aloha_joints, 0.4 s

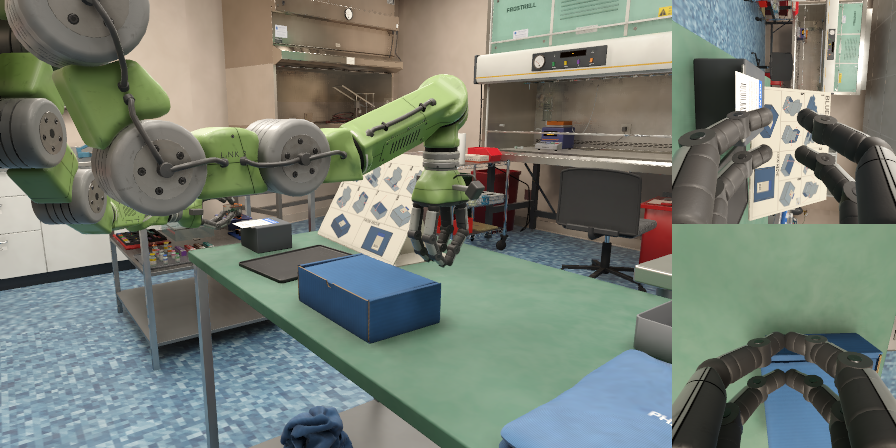R joints -4 19 59 31 126 140 -50, 608 -161 140, 0 0 -100, -100 1 0, 0, tips 19 -6 147, 18 7 147, -18 7 146, -18 -6 147. L joints 58 -40 77 44 104 -49 94, 491 532 134, 96 27 -11, 11 0 99, 19, tips 18 18 147, 18 -17 147, -18 -18 147, -18 18 147. Torso joints 751. Base. Camera 6 -784 383, 52 82 -21, 84 -54 -1
[1.008, -0.706, 1.344, 0.774, 1.814, -0.849, 1.645, 0.15, 0.018, 0.018, 0.147, 0.018, -0.017, 0.147, -0.018, -0.018, 0.147, -0.018, 0.018, 0.147, -0.069, 0.336, 1.025, 0.539, 2.199, 2.442, -0.867, 0.00, 0.019, -0.006, 0.147, 0.018, 0.007, 0.147, -0.018, 0.007, 0.146, -0.018, -0.006, 0.147, 0.751, 0.000, 0.000, 0.000]

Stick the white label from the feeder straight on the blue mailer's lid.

[1.015, -0.556, 1.168, 0.729, 1.969, -0.878, 1.507, 0.16, 0.018, 0.017, 0.147, 0.018, -0.018, 0.147, -0.018, -0.018, 0.147, -0.018, 0.019, 0.146, -0.070, 0.338, 1.023, 0.538, 2.199, 2.441, -0.866, 0.00, 0.019, -0.002, 0.145, 0.018, 0.003, 0.145, -0.018, 0.003, 0.144, -0.018, -0.002, 0.145, 0.751, 0.000, 0.000, 0.000]
